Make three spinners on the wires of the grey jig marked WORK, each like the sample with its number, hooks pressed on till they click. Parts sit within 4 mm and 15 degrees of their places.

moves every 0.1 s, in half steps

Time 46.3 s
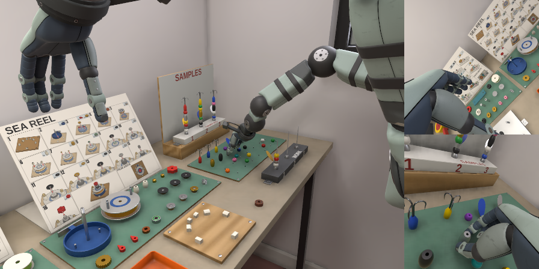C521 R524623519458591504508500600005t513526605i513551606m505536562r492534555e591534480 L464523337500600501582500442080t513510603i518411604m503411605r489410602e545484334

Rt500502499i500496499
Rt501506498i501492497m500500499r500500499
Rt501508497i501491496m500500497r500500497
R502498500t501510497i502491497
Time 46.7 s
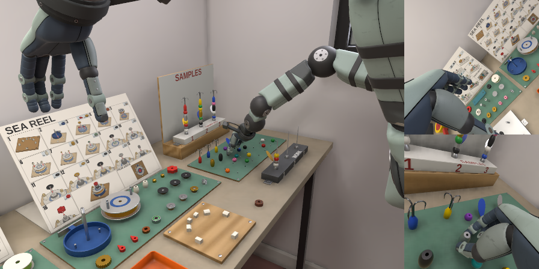C521 R524623519458591504508500600004t513526605i513549606m505537561r492534554e591534480 L464523337500600501582500442080t513510603i518411604m503411605r489410602e545484334

R502490500m500500497
R502480500t501509498m500500497r500500498
R504472500r500500498
R504466500
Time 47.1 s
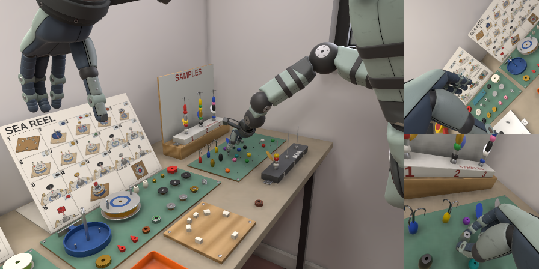C521 R524619519458591504508500600004t512527605i514550606m505537557r492534551e592531480 L464523337500600501582500442080t513510603i518411604m503411605r489410602e545484334

R508456496m500500497r500500498
R513446489
R531440472
R548438455m500501499r500501499
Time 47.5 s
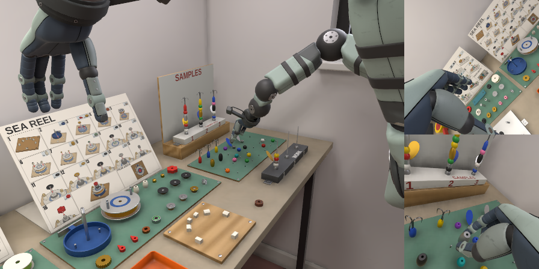C521 R528607515458591504508500600004t512527605i514550606m505537555r492534550e596522480 L463523337500600501582500442080t513510603i518411604m503411605r489410602e545484334

R559440443
R567446436
R569452432e542450496
R571456432t502509497r500501499
